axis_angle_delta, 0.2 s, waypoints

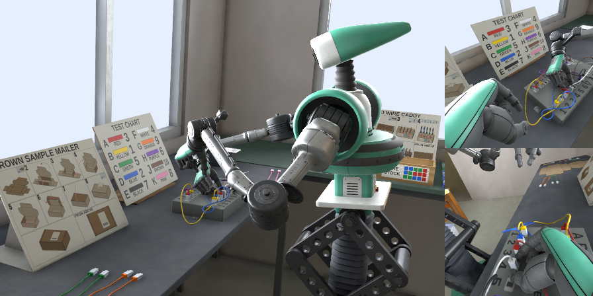R 450 -110 61, -75 6 -66, 5 100 3, 8, tips 15 30 124, 15 63 125, 7 44 73, -10 41 63, -21 40 57. L 437 135 200, -17 -45 -87, -93 38 -1, 9, tips 15 -30 124, 15 -64 125, 6 -44 74, -10 -40 66, -21 -39 59. Base. Camera -196 1688 635, 33 -92 -21, -93 -35 6

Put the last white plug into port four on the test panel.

right position: 0.3 -0.1 0.9; rotation: -0.15 0.93 -0.35 0.7; gripper: 1.0; thumb: 0.0 -0.1 0.0; index: 0.0 0.1 0.0; middle: 0.0 0.0 0.1; ring: 0.0 0.0 0.2; little: 0.0 0.0 0.4
left position: 0.0 0.0 0.0; gripper: 0.9; thumb: 0.0 0.0 0.0; index: 0.0 0.0 0.0; middle: 0.0 0.0 0.0; ring: -0.1 0.0 0.0; little: 0.0 0.0 0.0
base: 0.0 0.0 0.0
